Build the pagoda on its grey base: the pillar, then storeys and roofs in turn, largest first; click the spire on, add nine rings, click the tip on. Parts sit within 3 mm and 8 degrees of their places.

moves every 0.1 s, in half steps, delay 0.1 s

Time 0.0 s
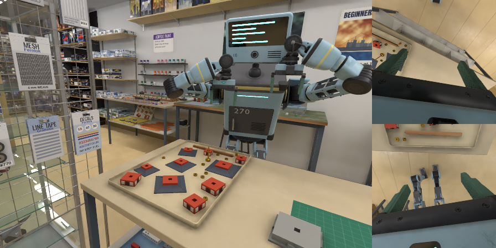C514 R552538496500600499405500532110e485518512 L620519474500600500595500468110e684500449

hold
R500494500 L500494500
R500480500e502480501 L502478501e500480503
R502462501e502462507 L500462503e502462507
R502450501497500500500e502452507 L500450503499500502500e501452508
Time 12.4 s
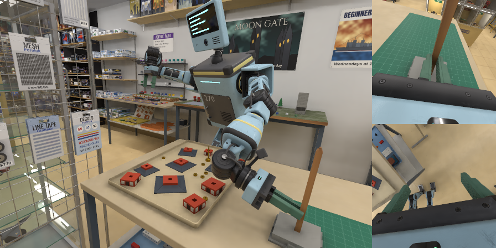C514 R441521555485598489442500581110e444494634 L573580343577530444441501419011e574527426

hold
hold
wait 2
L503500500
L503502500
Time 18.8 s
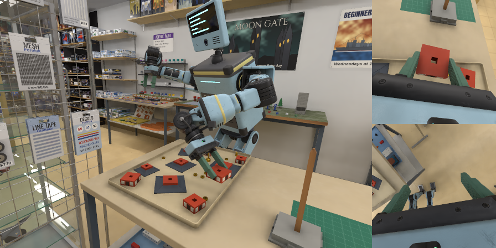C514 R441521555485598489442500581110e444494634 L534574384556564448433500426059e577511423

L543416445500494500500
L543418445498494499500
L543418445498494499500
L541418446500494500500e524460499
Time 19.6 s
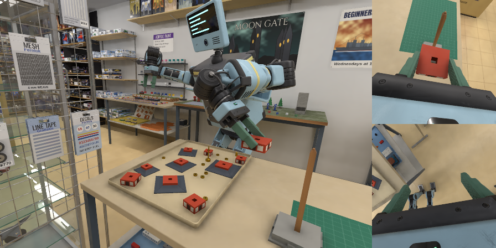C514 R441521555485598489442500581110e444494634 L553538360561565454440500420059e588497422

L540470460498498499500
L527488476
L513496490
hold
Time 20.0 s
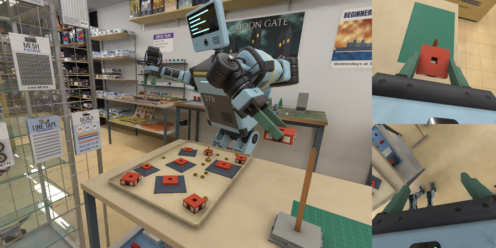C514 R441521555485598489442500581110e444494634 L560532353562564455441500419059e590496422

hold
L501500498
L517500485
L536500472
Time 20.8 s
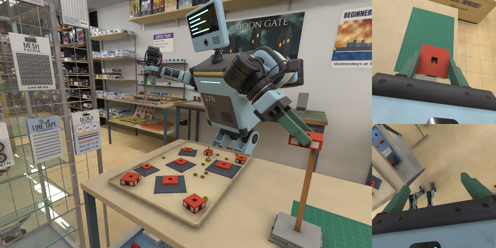C514 R441521555485598489442500581110e444494634 L572533344562564455441500419059e595498422

L513520490
L505522497e501500498
L500514500e496496499
Le500500500
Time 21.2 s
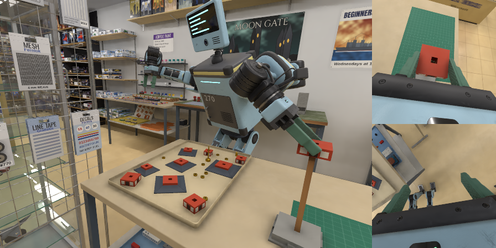C514 R441521555485598489442500581110e444494634 L574537342562564455441500419059e595498422

hold
hold
hold
hold
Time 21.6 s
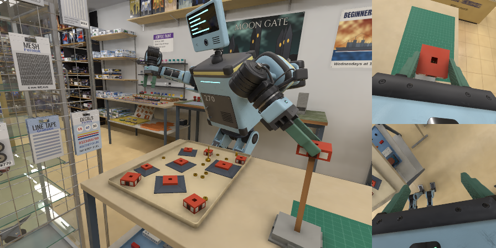C514 R441521555485598489442500581110e444494634 L574537342562564455441500419059e595499422

L500524500
L500550500
L500570500
L500580500
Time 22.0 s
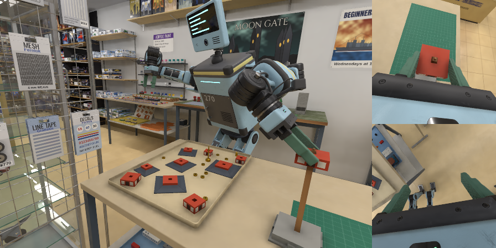C514 R441521555485598489442500581110e444494634 L574547342562564455441500419059e595503421

L500586500
L500586500
L500586500
L500586500e476532501
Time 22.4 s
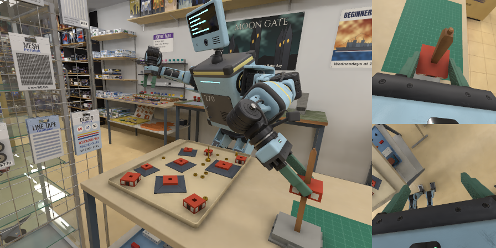C514 R441521555485598489442500581110e444494634 L574566342562564455441500419059e592511421

L500586500500500500500
L500580500
L500566500
L500548500
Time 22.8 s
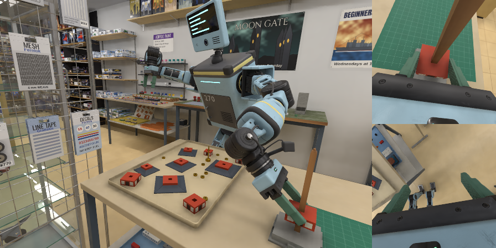C514 R441521555485598489442500581110e444494634 L574583342562564455442500419059e586519422

L500534500
L500524500
L500512500
hold
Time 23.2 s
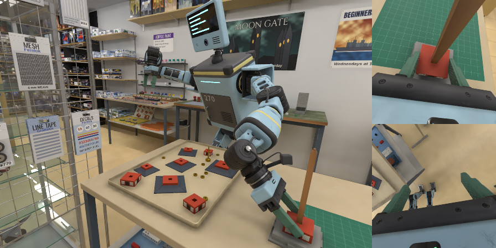C514 R441521555485598489442500581110e444494634 L574589342562564455441500419059e584523423

hold
hold
hold
L500500500498500499511
hold
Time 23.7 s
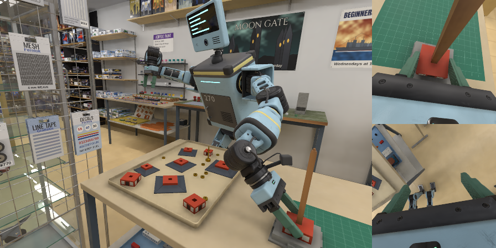C514 R441521555485598489442500581110e444494634 L574589342562564455441500419063e584523423

L500500500500500500500
L500500500
L499498502
L486484511
L469468522
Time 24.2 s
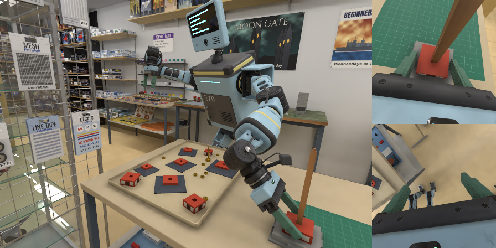C514 R441521555485598489442500581110e444494634 L573587343562564455441500419070e584522423

L456458531
L451452538500496500500
L450452549500490500500
L451456563500482500500e479472501
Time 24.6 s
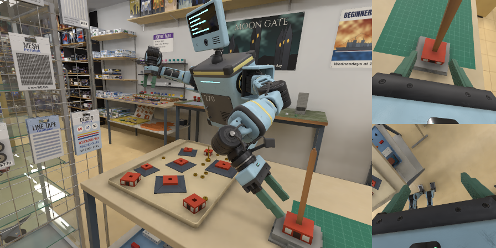C514 R441521555485598489442500581110e444494634 L563577352563564456444499417070e584516422

L460466578500470500500
L467478591503456500500
L477492598503448500500
L487502598500444500500e469506506
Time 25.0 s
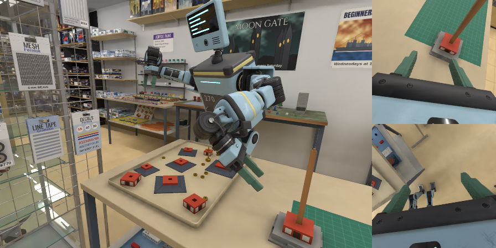C514 R441521555485598489442500581110e444494634 L555572371573564477470499405070e578514423

L490508598500440500500e469496506
L487508598501440498500e472482508
L486508600503442500500e476474504
L484506598502442501500e489474501
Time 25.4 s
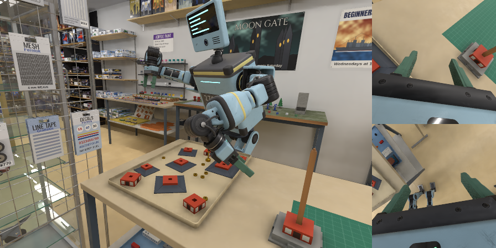C514 R441521555485598489442500581110e444494634 L553573392576564509512500401070e573511424

L483506597500440500500e506486499
L481508596502440501500e519494495
L481508596502440501500
L480508594502440501500
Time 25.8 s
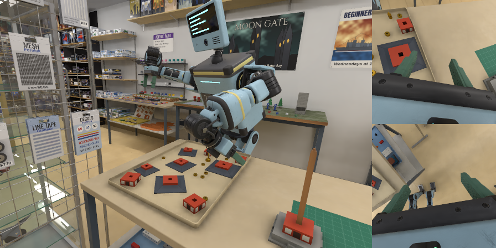C514 R441521555485598489442500581110e444494634 L549574413565564540553499415070e577508423

L481514590502442501500
L481520580500446500500
L486530555500456500500
L490536531502470501500
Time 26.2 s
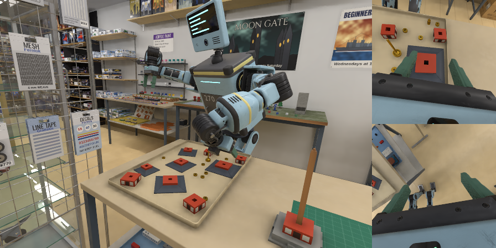C514 R441521555485598489442500581110e444494634 L545579429546564561580499441070e586511422

L494526513502484501500
hold
hold
hold
L500520500
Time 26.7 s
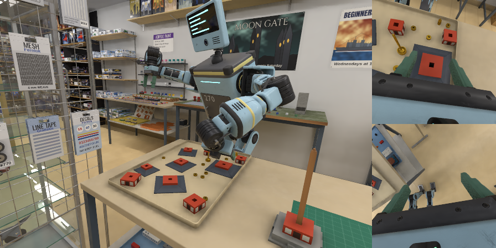C514 R441521555485598489442500581110e444494634 L545582431541564565584500446070e587513422

L502538501e492510504
L503544503
L500536500
L500522500
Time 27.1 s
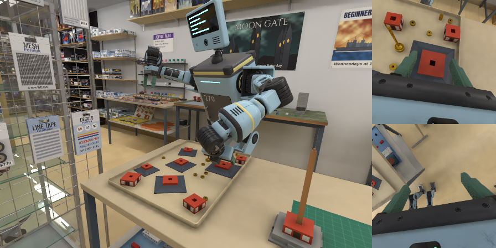C514 R441521555485598489442500581110e444494634 L545589431541564565584500446070e584516422

hold
hold
L501500498500498500460
L501500498500498500460
